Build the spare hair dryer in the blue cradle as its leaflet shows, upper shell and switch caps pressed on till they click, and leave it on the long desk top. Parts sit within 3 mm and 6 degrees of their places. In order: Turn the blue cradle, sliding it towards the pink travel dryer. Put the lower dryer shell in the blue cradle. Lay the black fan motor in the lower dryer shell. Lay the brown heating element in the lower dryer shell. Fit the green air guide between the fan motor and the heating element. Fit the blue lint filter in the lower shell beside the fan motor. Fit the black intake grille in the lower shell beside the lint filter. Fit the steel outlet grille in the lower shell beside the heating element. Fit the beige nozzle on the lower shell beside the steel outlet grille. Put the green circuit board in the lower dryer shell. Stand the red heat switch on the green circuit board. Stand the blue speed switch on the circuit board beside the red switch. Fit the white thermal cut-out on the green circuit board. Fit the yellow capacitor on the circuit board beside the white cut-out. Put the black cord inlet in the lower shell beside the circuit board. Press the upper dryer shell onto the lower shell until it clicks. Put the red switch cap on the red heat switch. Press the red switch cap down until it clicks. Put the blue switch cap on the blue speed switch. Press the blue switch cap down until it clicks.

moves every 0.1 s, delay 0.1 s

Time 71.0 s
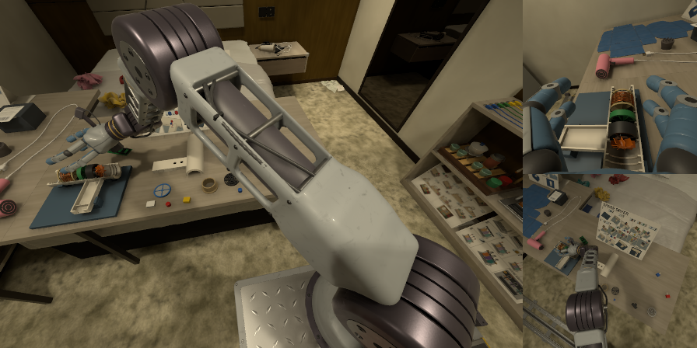C552 R362600350412534467473522594093t519443647i518552647m482552647r482445647e474523319

R525506499488494476500t500508500i500489493m500489494r500511498
R526507498490496474500t500508500i500489489m500489489r500511493
R527509498492498472500t500508498i500495493m500495493r500511488
R529509498494501470500t500508495i500496494m500496493r500505493
R530509498496503469500t500509491r500503494
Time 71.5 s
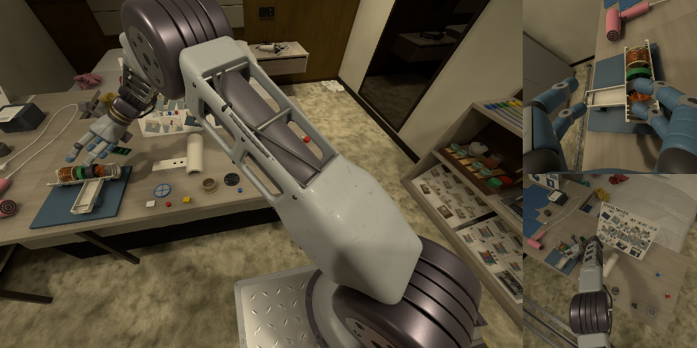C552 R376604349436561453484549585066t519455646i518537637m482537638r482463639e477521320

R530508497499505468500t500505493
R531510496502508468500t500505493
R531510495506511470500t500504498i500497499m500497499r500503499
R531509494509512471500t500507500i500490497m500490497r500511497
R531510494512514473500t500500499i500501500m500501500r500500499
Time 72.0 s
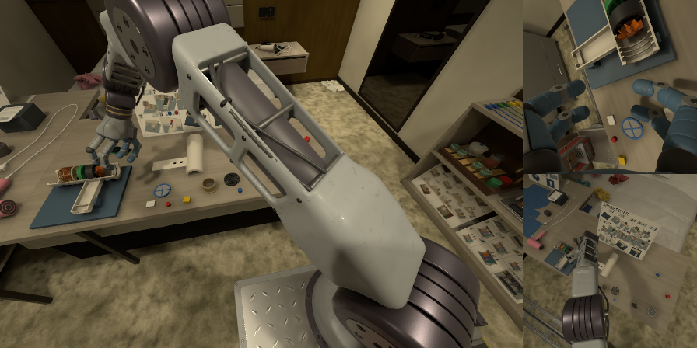C552 R392609347468585459519548585054t519464636i518534635m482535634r482465635e476516316

R531512494516516476500t500499498m500503501r500497500
R531519494517516480500
R527531494517514484500r500497501
R521538495514511488500
R513534496510508493500
